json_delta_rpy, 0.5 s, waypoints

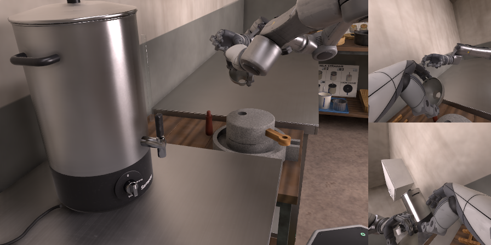R 523 -276 1125, 23 96 -16, 88 -14 45, 47, tips 13 19 134, 26 82 136, 7 83 136, -11 43 71. L 508 -145 1071, -21 -60 -78, -36 78 -51, 72, tips 11 -7 134, 26 -95 136, 7 -96 135, -11 -46 60. Base. Camera 787 820 1366, -8 -90 -42, -99 11 -5

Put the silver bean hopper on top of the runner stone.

{"right": {"position": {"x": 5.2, "y": -89.6, "z": 2.3}, "rotation": {"roll": -18.6, "pitch": -0.8, "yaw": -1.6}, "grip": 0.46, "thumb": {"thumb_x": -0.2, "thumb_y": 0.1, "thumb_z": 0.0}, "index": {"index_x": 0.0, "index_y": 0.1, "index_z": 0.0}, "middle": {"middle_x": 0.0, "middle_y": 0.1, "middle_z": 0.0}, "ring": {"ring_x": 0.0, "ring_y": 0.1, "ring_z": 0.0}}, "left": {"position": {"x": -13.8, "y": -34.0, "z": -60.1}, "rotation": {"roll": 29.9, "pitch": -10.4, "yaw": -12.6}, "grip": 0.56, "thumb": {"thumb_x": 0.0, "thumb_y": -25.0, "thumb_z": -2.0}, "index": {"index_x": -1.5, "index_y": 12.1, "index_z": -0.2}, "middle": {"middle_x": 0.0, "middle_y": 13.2, "middle_z": -1.4}, "ring": {"ring_x": 0.0, "ring_y": 0.0, "ring_z": -0.1}}}
